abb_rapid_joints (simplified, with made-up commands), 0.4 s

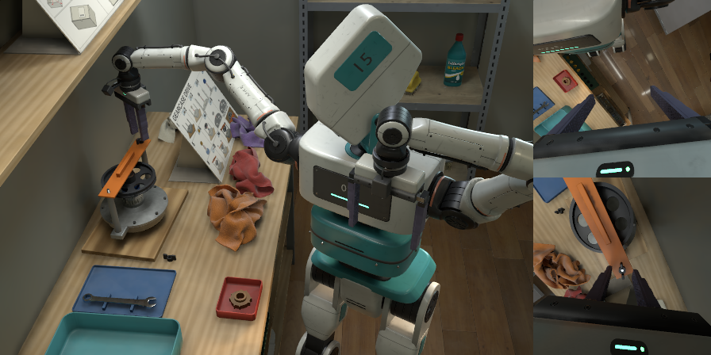R joints 38 125 -73 54 129 -85 124, 51 -790 265, 0 0 -100, -21 -98 0, 47. L joints 155 37 -103 108 -33 101 -109, 271 138 447, 0 0 -100, 0 100 0, 128. Torso joints 396. Base. Camera 1190 489 1330, -65 -46 -61, -55 84 -4
T_ROB_R: MoveAbsJ [37.5,125.4,-72.5,53.8,129.1,-85.4,123.7], v10, fine, tool0;
T_ROB_R: g_MoveTo 46.6;
T_ROB_L: MoveAbsJ [154.8,36.7,-103.1,108.1,-33.1,100.5,-109.3], v10, fine, tool0;
T_ROB_L: g_MoveTo 128.0;
Set_torso [396.4];
Set_base [0.0,0.0,0.0];

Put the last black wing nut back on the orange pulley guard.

T_ROB_R: MoveAbsJ [35.4,131.0,-65.7,63.2,128.5,-87.5,114.5], v150, fine, tool0;
T_ROB_R: g_MoveTo 31.6;
Set_base [-0.1,0.0,0.0];
